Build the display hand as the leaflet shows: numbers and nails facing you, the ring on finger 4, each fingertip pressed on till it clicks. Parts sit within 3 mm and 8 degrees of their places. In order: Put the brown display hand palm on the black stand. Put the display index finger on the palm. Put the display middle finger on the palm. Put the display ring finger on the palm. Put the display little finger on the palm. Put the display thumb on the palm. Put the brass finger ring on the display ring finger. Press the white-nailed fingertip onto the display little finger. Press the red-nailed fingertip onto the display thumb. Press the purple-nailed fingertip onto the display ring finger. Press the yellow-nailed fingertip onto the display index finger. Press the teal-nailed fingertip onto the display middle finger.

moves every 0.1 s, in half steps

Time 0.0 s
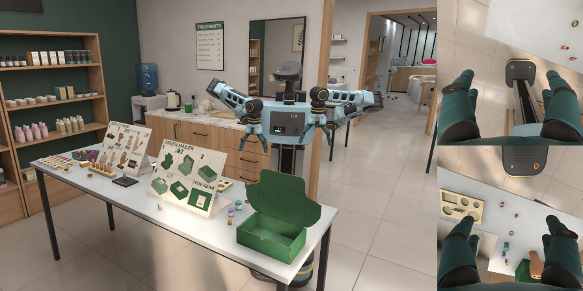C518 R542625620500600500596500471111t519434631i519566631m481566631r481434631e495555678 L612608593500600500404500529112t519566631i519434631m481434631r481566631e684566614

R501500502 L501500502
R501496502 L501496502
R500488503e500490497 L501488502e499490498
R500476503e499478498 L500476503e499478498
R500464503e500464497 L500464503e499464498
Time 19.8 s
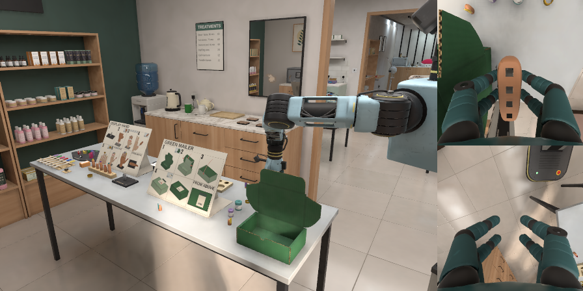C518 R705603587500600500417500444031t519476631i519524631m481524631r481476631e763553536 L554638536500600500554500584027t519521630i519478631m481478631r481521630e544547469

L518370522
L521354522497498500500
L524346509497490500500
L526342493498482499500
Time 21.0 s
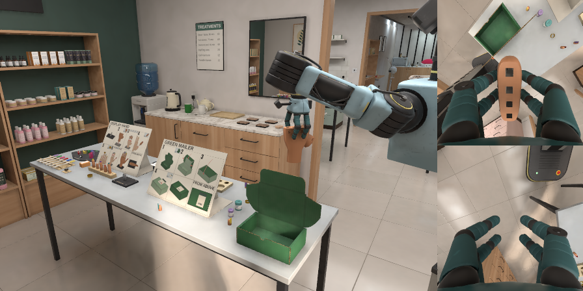C518 R705603587500600500417500444031t519476631i519524631m481524631r481476631e763554536 L570578516499600501473499596027t519521630i519478631m481478631r481521630e543517446

L529490423497422497500
L521494448497446497500
L512496469498468499500
L507498485498482499500
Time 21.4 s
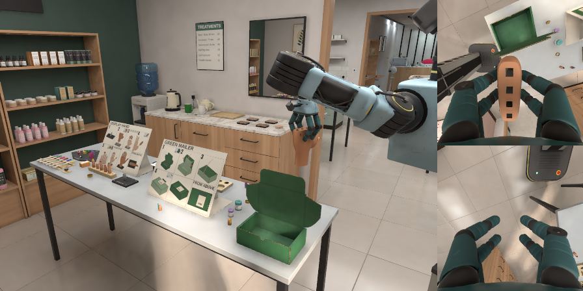C518 R705603587500600500417500444031t519476631i519524631m481524631r481476631e763554537 L573577508500600500444499583027t519521630i519478631m481478631r481521630e542517438

L502498491
hold
L501498496
hold
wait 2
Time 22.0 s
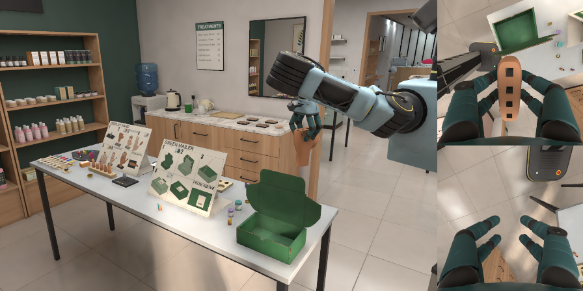C518 R705603587500600500417500444031t519476631i519524631m481524631r481476631e763554537 L574577507500600500443500582027t519521630i519478631m481478631r481521630e542517437

hold
Lt500471486i500545469m500545469r500457472 B499503498
B496507493
B493512488
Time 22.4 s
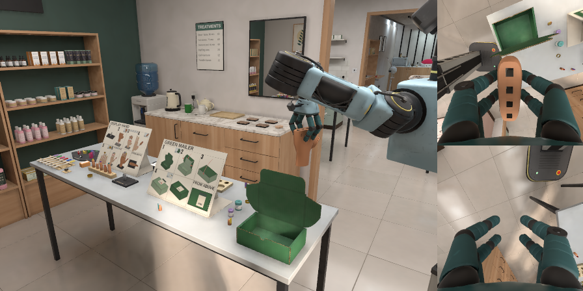C518 R706604586500600499417500444031t519476631i519524631m481524631r481476631e763554534 L574577507500600500443500582027t519521630i519478631m481478631r481521630e541517437

B490517483
B487523478
B485528473
B483532469
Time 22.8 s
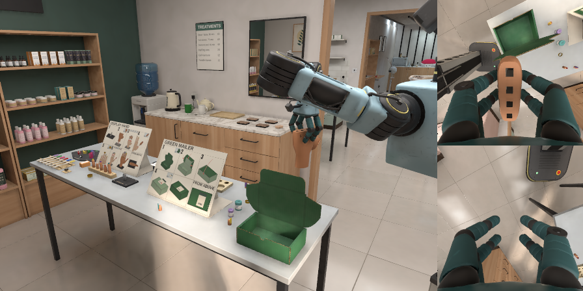C518 R709603571500600500413500451031t519476631i519524631m481524631r481476631e763554519 L572577502500600500449500586027t519521630i519478631m481478631r481521630e535518435

B480537464
B478541460
B476545456
B475549453
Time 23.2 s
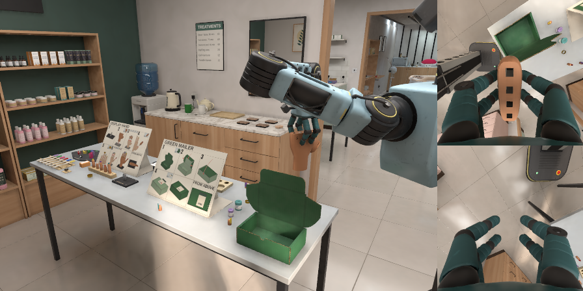C518 R713603547500600500408500462031t519476631i519524631m481524631r481476631e760554491 L568577496500600500460500592027t519521630i519478631m481478631r481521630e525518434

B473553449
B471557446
B469559443
B469562441
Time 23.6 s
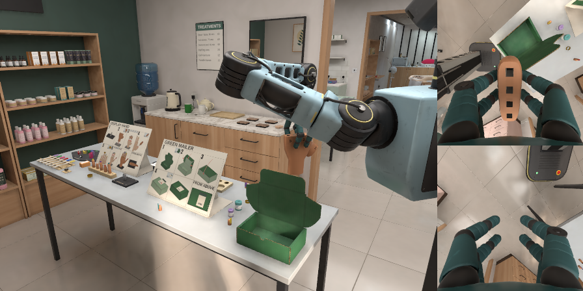C518 R713603515500600500403500477031t519476631i519524631m481524631r481476631e751554453 L562577487500600500475500597027t519521630i519478631m481478631r481521630e509518433

B468564438
B467566437
B466567436
B466568435
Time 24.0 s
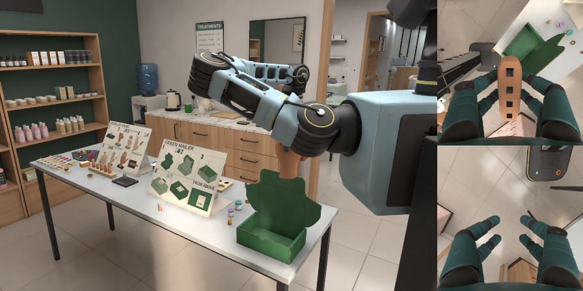C518 R707603478500600500400500495031t519476631i519524631m481524631r481476631e733554411 L553577479500600500494500600027t519521630i519478631m481478631r481521630e492518435

B466568434
B466568434
B466568435
B466568436
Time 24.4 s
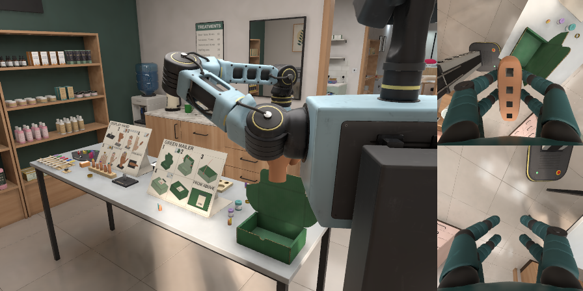C518 R694603442500600500401500514031t519476631i519524631m481524631r481476631e706554371 L543577472500600500513500599027t519521630i519478631m481478631r481521630e475517441

B467567437
B467565438
B468562439
B469560442
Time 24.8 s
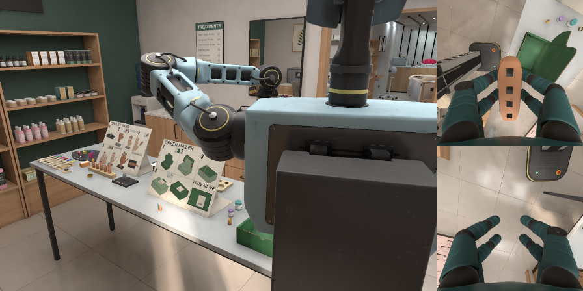C518 R675603411500600500405500532031t519476631i519524631m481524631r481476631e674554338 L532577467500600500531500595027t519521630i519478631m481478631r481521630e459517450

B471558445
B472554448
B474550451
B476547455
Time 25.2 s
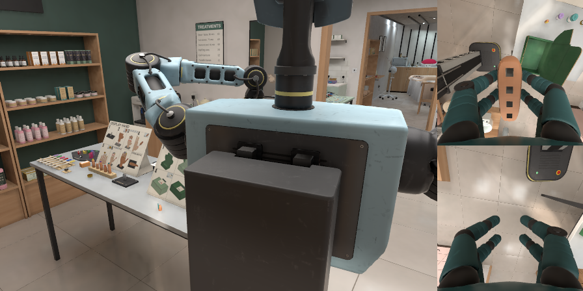C518 R655603388500600500411500546031t519476631i519524631m481524631r481476631e642554316 L522577466500600500545500589027t519521630i519478631m481478631r481521630e448517459

B478543458
B479539462
B481534467
B484529472
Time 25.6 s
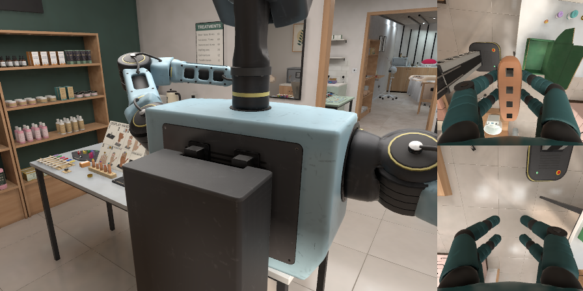C518 R639603374500600500417500555031t519476631i519524631m481524631r481476631e617554302 L515577465500600500554500584027t519521630i519478631m481478631r481521630e440517467

B487524476
B489520481
B492515486
B495509491
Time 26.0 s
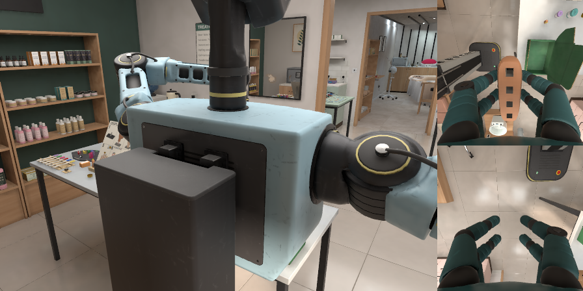C518 R631603367500600500420500559031t519476631i519524631m481524631r481476631e604554297 L512577465500600500558500581027t519521630i519478631m481478631r481521630e436517472

hold
B500503499
B502506500
B503511500
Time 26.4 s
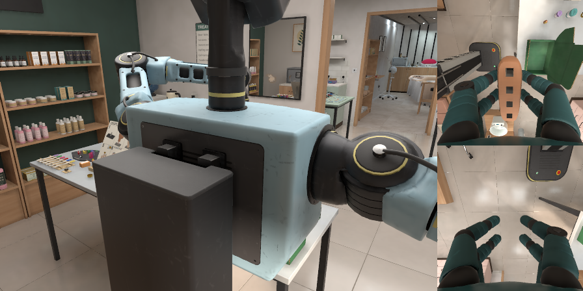C518 R630604368499600500420500560031t519476631i519524631m481524631r481476631e601554297 L512577466500600500559500581027t519521630i519478631m481478631r481521630e436517473

B504516500
B504521500
B505526500
B507531501
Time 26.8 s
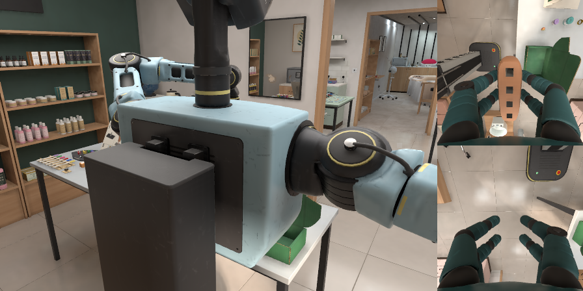C518 R623603375500600500420500560031t519476631i519524631m481524631r481476631e596554303 L505577473500600500559500581027t519521630i519478631m481478631r481521630e429518479

B508535500
B509539500
B510543500
B511547501
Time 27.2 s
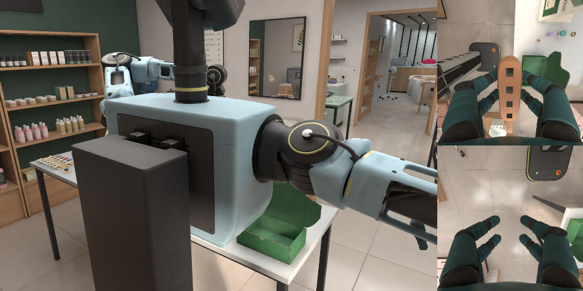C518 R612604389500600500420500560031t519476631i519524631m481524631r481476631e585554316 L494577487500600500559500581027t519521630i519478631m481478631r481521630e419518492

B512551500
B513555500
B513558500
B514561500
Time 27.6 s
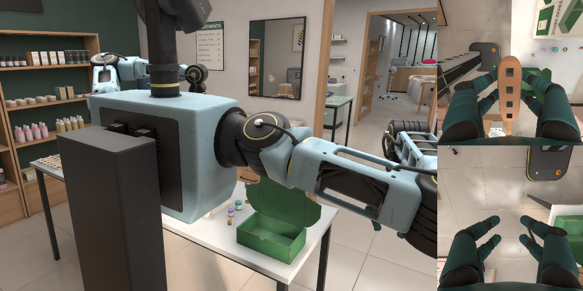C518 R597603407500600500420500560031t519476631i519524631m481524631r481476631e570554334 L478577505500600500558500581027t519521630i519478631m481478631r481521630e404518510

B514564500
B515566501
Lt500472487i500545468 B516568501
B516570500
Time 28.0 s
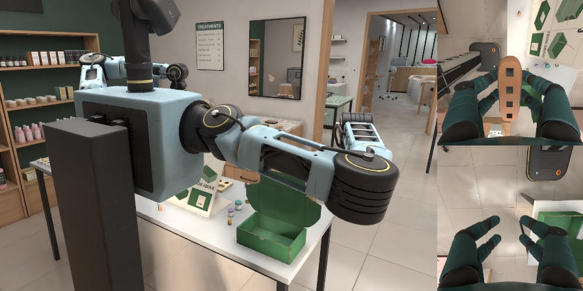C518 R578603429500600500420500559031t519476631i519524631m481524631r481476631e552554356 L459577527500600500558500581027t519521630i519478631m481478631r481521631e385518531

B516571500
B517573500
B517574501
B517574500
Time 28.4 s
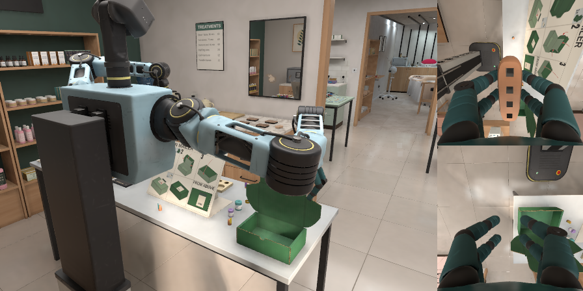C518 R557603453500600500420500559031t519476631i519524631m481524631r481476631e531554379 L439577551500600500558500581027t519521630i519478631m481478631r481521631e365517555

B517574500
B517574500
B517574501
B517573501
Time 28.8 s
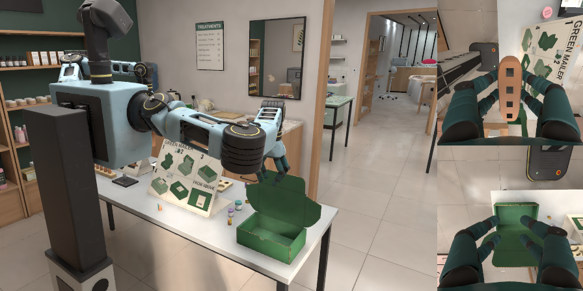C518 R536603478500600500419500559031t519476631i519524631m481524631r481476631e511554404 L417577575500600500558500581027t519521630i519478631m481478631r481521631e344517579

B516572500
B516570500
B516568500
B515566500
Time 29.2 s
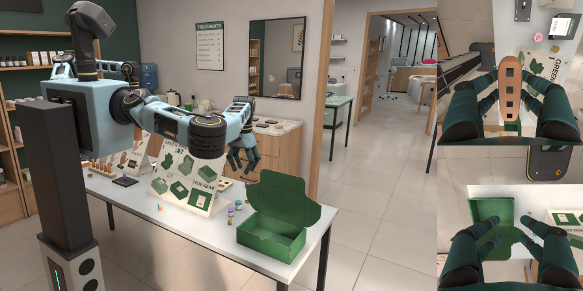C518 R517603501500600500420500559031t519476631i519524631m481524631r481476631e491554427 L398577598500600500558500581027t519521630i519478631m481478631r481521631e324517602

B514564500
B514562501
B514559501
B513555500
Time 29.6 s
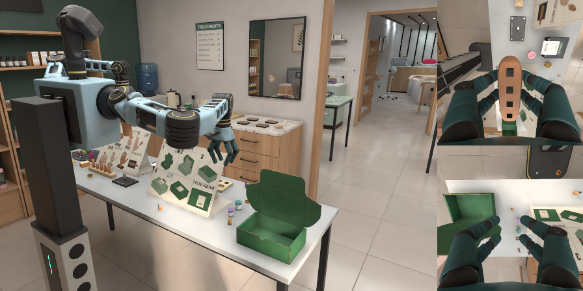C518 R499603521500600500419500559031t519476631i519524631m481524631r481476631e473554448 L380577618500600500558500581027t519521630i519478631m481478631r481521631e306517623

B512551500
B511548500
B510544500
B509540500
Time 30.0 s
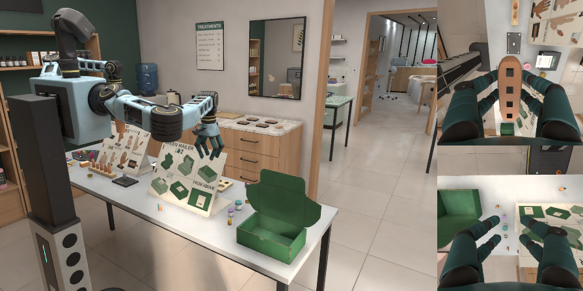C518 R486603536500600500419500559031t519476631i519524631m481524631r481476631e459554464 L367577634500600500558500581027t519521630i519478631m481478631r481521631e292517639

B508536500
B507532500
B506527500
B505522500
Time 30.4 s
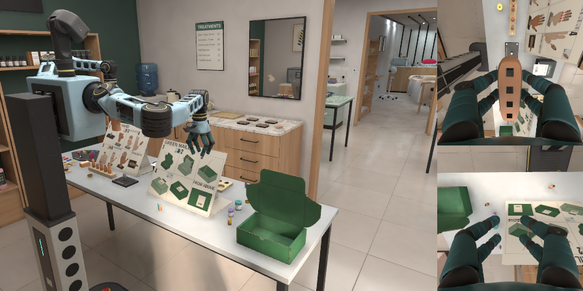C518 R477603547500600500419500559031t519476631i519524631m481524631r481476631e450554474 L358577644500600500558500581027t519521630i519478631m481478631r481521631e283517649

B504517500
B503512500
B502507500
hold
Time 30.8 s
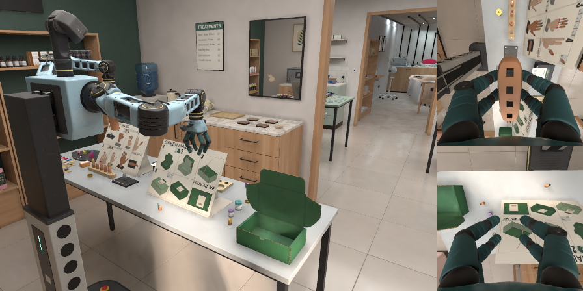C518 R474603550500600500419500559031t519476631i519524631m481524631r481476631e447554479 L355577647500600500558500581027t519521630i519478631m481478631r481521631e280517654

hold
L502520496
L505548497
L508588498
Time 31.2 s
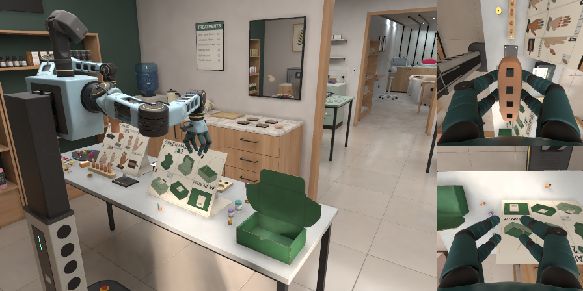C518 R475603549500600500419500559031t519476631i519524631m481524631r481476631e447554479 L357582647500600500558500581027t519521630i519478631m481478631r481521631e280518654

L511616498
L513638499e542534523
L514648496502502499500e548538524
L516650495
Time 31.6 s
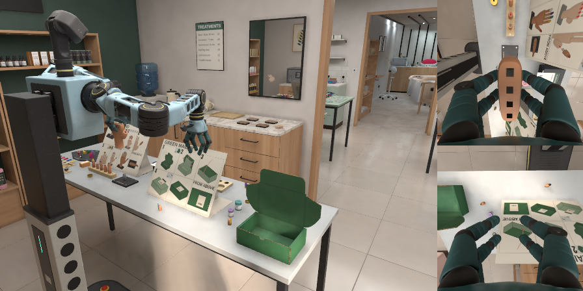C518 R475603550500600500419500559031t519476631i519524631m481524631r481476631e447554479 L360606647499600500558501581027t519521630i519478631m481478631r481521631e287524658

L515648493501502497500e552570524
L513632494501502497500i500545468m500545468e543572520
L510612496e539564514
L506580499e530542507
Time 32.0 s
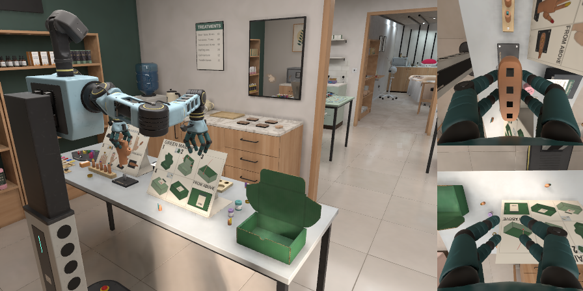C518 R475603550500600500419500559031t519476631i519524631m481524631r481476631e447554479 L362628647499600500559500581027t519521630i519478631m481478631r481521631e296535662

L503554498
L501530497
L501518497e501520502
L499508498e494520501
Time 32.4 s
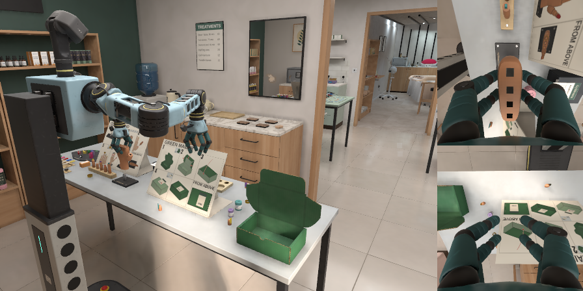C518 R475603550500600500419500559031t519476631i519524631m481524631r481476631e447554479 L363634646500600500559500581027t519521630i519478631m481478631r481521631e299540662

L497504499e496518500
L497502499e496514500
Le500504500
hold
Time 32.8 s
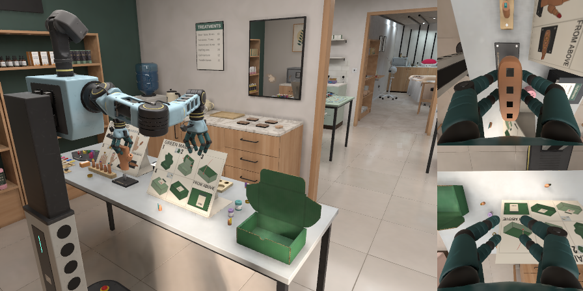C518 R475603550500600500419500559031t519476631i519524631m481524631r481476631e447554479 L363635646500600500559500581027t519521630i519478631m481478631r481521631e298542663

L497498499
hold
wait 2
L494512490
L491524482499502498500
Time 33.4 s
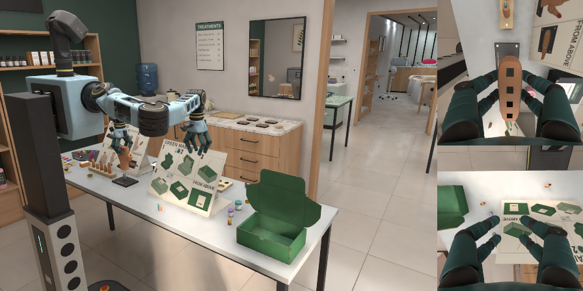C518 R475603550500600500419500559031t519476631i519524631m481524631r481476631e447554479 L363635646500600500559500581027t519521630i519478631m481478631r481521631e299542663

L491530482
L493524488
L494520494
L495518496
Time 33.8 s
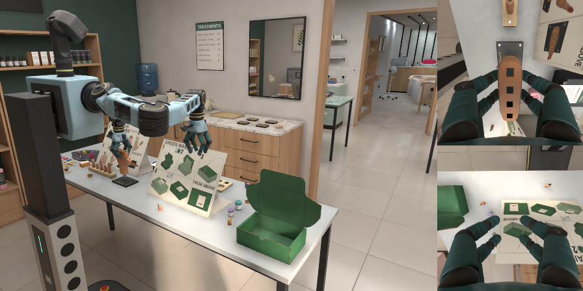C518 R475603550500600500419500559031t519476631i519524631m481524631r481476631e447554479 L362640644501600500560500580027t519521630i519478631m481478631r481521631e299545663

L496520498
L499522498
L497528499
L497534499
